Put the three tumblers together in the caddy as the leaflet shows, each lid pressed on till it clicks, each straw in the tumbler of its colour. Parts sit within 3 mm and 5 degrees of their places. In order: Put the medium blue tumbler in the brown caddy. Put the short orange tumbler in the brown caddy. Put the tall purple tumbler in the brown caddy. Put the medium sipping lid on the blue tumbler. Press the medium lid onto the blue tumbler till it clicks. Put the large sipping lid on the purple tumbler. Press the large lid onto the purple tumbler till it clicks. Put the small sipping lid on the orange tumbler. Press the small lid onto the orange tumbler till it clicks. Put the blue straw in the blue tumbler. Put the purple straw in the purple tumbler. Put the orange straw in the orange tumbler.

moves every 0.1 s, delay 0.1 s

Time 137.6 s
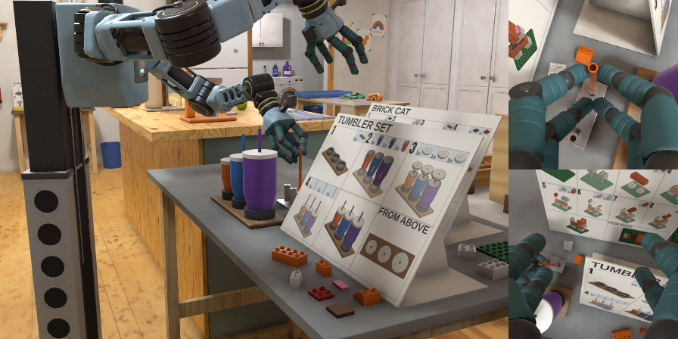C512 R549495539547580538563500422084t519450631i519551631m481550631r481450631e473482469 L527550569542576450424500435005t518511631i519489631m481493631r481507631e461521660

L499460501t500492497i500513495m500511495r500489495e510489498
L497453502500504500500e511486500
L493447504500508500500
L484446510500513500500
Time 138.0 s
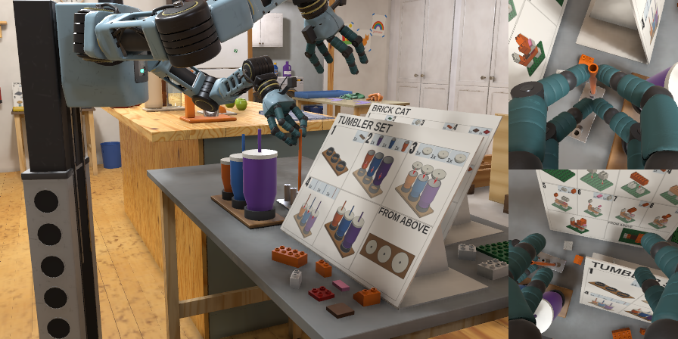C512 R549495539547580538563500422084t519450631i519551631m481550631r481450631e473481469 L526536570541575449422500437003t518509630i519490631m481494630r481506630e465516660

L474449517500516500500
L463456524500518500500
L455464528500520500500
L449475531500521500500
